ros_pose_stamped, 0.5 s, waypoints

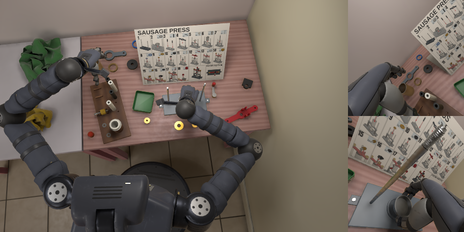R 519 -124 821, 0 0 -100, 100 -4 0, 46, tips 15 16 124, 24 77 125, 6 77 125, -10 43 56, -22 42 51. L 534 221 995, 0 0 -100, -100 0 0, 96, tips 15 12 123, 21 -106 124, 4 -106 125, -13 -107 122, -28 -104 102. Base. Camera 150 -136 1869, 26 4 -96, 15 -99 0
right_pose: {position: {x: 0.5190, y: -0.1237, z: 0.8209}, orientation: {x: 0.721, y: 0.693, z: -0.001, w: 0.000}}
right_gripper: {position: 0.0459}
right_thumb: {thumb_x: 0.0154, thumb_y: 0.0159, thumb_z: 0.1242}
right_index: {index_x: 0.0236, index_y: 0.0769, index_z: 0.1251}
right_middle: {middle_x: 0.0065, middle_y: 0.0769, middle_z: 0.1253}
right_ring: {ring_x: -0.0101, ring_y: 0.0432, ring_z: 0.0557}
right_little: {little_x: -0.0221, little_y: 0.0424, little_z: 0.0507}
left_pose: {position: {x: 0.5342, y: 0.2214, z: 0.9950}, orientation: {x: 0.707, y: -0.707, z: 0.000, w: 0.000}}
left_gripper: {position: 0.0960}
left_thumb: {thumb_x: 0.0151, thumb_y: 0.0120, thumb_z: 0.1231}
left_index: {index_x: 0.0211, index_y: -0.1057, index_z: 0.1242}
left_middle: {middle_x: 0.0040, middle_y: -0.1062, middle_z: 0.1253}
left_ring: {ring_x: -0.0125, ring_y: -0.1069, ring_z: 0.1215}
left_little: {little_x: -0.0281, little_y: -0.1044, little_z: 0.1022}
base: {forward: 0.0000, left: 0.0000, turn_left: 0.000}

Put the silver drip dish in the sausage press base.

right_pose: {position: {x: 0.5238, y: -0.1249, z: 0.8122}, orientation: {x: 0.734, y: 0.679, z: -0.002, w: 0.005}}
right_gripper: {position: 0.0314}
right_thumb: {thumb_x: 0.0162, thumb_y: 0.0336, thumb_z: 0.1213}
right_index: {index_x: 0.0227, index_y: 0.0690, index_z: 0.1242}
right_middle: {middle_x: 0.0064, middle_y: 0.0673, middle_z: 0.1233}
right_ring: {ring_x: -0.0102, ring_y: 0.0435, ring_z: 0.0555}
right_little: {little_x: -0.0216, little_y: 0.0419, little_z: 0.0511}
left_pose: {position: {x: 0.5338, y: 0.2212, z: 0.9952}, orientation: {x: 0.707, y: -0.707, z: 0.000, w: 0.000}}
